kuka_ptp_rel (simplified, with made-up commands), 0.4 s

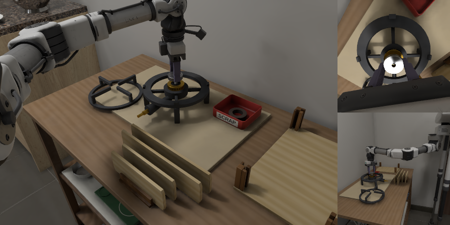R joints -56 82 83 72 -80 -94 -161, 824 216 891, 0 0 -100, -56 -83 0, 46. Torso joints 663. Base. Camera 242 -353 1329, 56 59 -59, 70 -71 -5

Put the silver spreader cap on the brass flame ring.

PTP_REL {A1 0.02, A2 -0.86, A3 0.38, A4 -0.13, A5 0.69, A6 0.64, A7 0.02}
GRIP(35.7)
